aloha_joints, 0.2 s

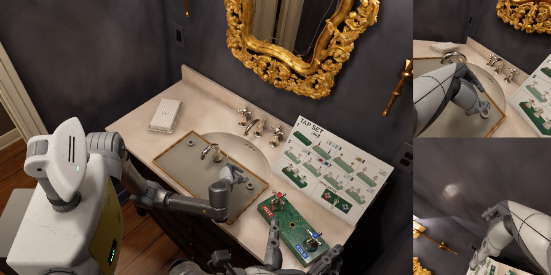R joints 60 33 -2 139 36 -101 122, 583 -146 688, 50 86 -13, 86 -51 -3, 104, tips 9 -10 133, 25 112 135, 7 113 135, -11 113 131. L joints 5 13 -17 107 -47 -101 140, 546 400 133, 71 33 -63, 43 -90 0, 14, tips 15 -29 134, 17 -72 135, 7 -47 80, -11 -43 72. Torso joints 920. Base. Camera 402 -435 1288, -1 67 -74, 100 0 -1
[0.095, 0.222, -0.303, 1.874, -0.821, -1.754, 2.438, 0.14, 0.015, -0.029, 0.134, 0.017, -0.072, 0.135, 0.007, -0.047, 0.080, -0.011, -0.043, 0.072, 1.047, 0.572, -0.035, 2.425, 0.629, -1.757, 2.122, 1.00, 0.009, -0.010, 0.133, 0.025, 0.112, 0.135, 0.007, 0.113, 0.135, -0.011, 0.113, 0.131, 0.920, 0.000, 0.000, 0.000]

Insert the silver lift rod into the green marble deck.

[0.048, 0.215, -0.247, 1.878, -0.863, -1.812, 2.497, 0.14, 0.015, -0.029, 0.135, 0.016, -0.072, 0.135, 0.007, -0.047, 0.080, -0.011, -0.043, 0.072, 1.047, 0.572, -0.036, 2.425, 0.628, -1.757, 2.122, 1.00, 0.009, -0.010, 0.133, 0.025, 0.112, 0.135, 0.007, 0.113, 0.135, -0.011, 0.113, 0.131, 0.920, 0.000, 0.000, 0.000]
